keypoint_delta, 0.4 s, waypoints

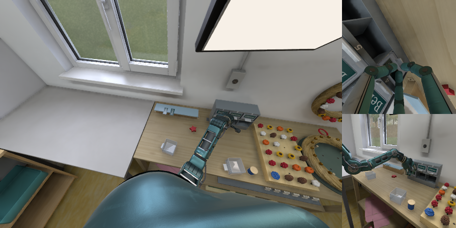R 320 657 463, 11 83 55, -93 28 -23, 11, tips 0 -13 152, 12 7 152, -12 7 152. Base. Camera 732, 0 78 62, 100 0 0

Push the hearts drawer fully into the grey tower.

R497493464516494506480505497t500489501i507504501m491505501 B500500500
